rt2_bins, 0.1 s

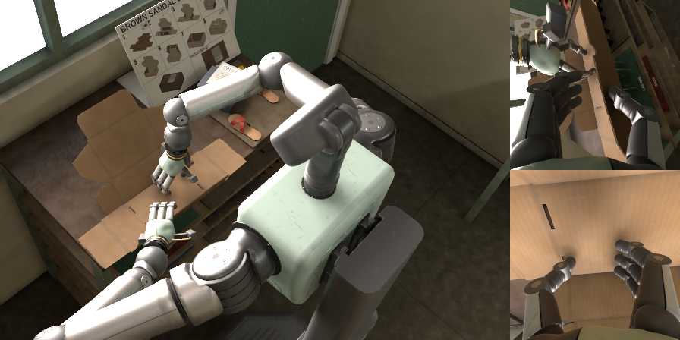R 542 -56 862, 9 3 -100, 5 100 3, 60, tips 0 -39 145, 23 38 147, 0 38 146, -23 38 146. L 430 74 928, 53 -67 -52, -44 30 -84, 40, tips 0 30 145, 23 -28 147, 0 -28 147, -23 -28 147. Base. Camera -224 608 2348, 34 -47 -81, -74 -67 8

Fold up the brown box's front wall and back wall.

0 128 128 128 128 128 128 136 128 128 128 128 128 128 128 128 128 128 128 128 128 140 126 115 143 128 172 128 128 128 128 128 128 128 128 128 128 128 128 128 128 128
